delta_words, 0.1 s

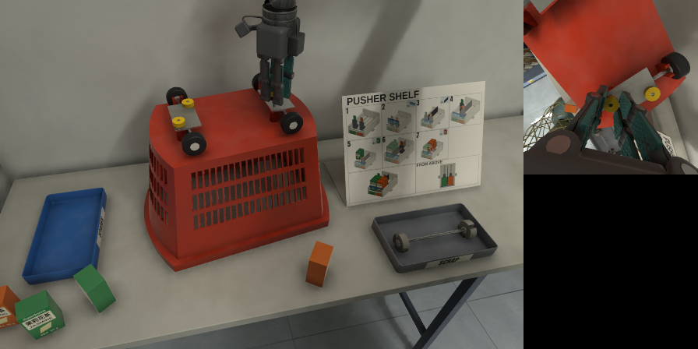R 33 392 680, -1 100 0, 50 0 87, 22. Base. Camera 746, 1 68 73, 100 -1 0

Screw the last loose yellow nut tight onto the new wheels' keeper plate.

R left 2 down 7 away 1 tipaway 0 close 8 B500500500
